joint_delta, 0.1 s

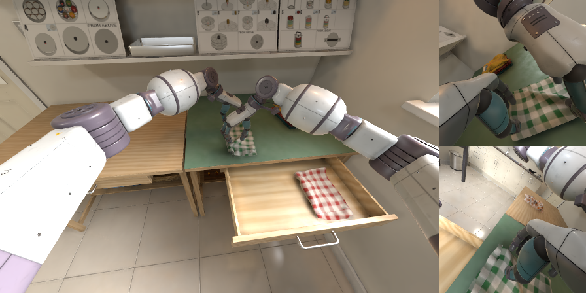R joints 92 47 -59 95 97 -75 -48, 729 -164 855, -1 -2 -100, 4 100 -2, 38, tips 21 29 153, 30 88 155, 6 88 155. L joints 111 8 -83 56 105 -60 -47, 871 -174 855, 1 -3 -100, -7 100 -3, 39, tips 22 -28 153, 30 -87 154, 6 -87 155. Torso joints 372. Base. Head -9 46. Camera 235 -12 1323, 69 -10 -72, -15 -99 0

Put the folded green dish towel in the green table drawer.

R496495500500497507502499t500500500i500500500m500500500 L500507497504495491501501t500500500i500500500m500500500 B500500500 E499500
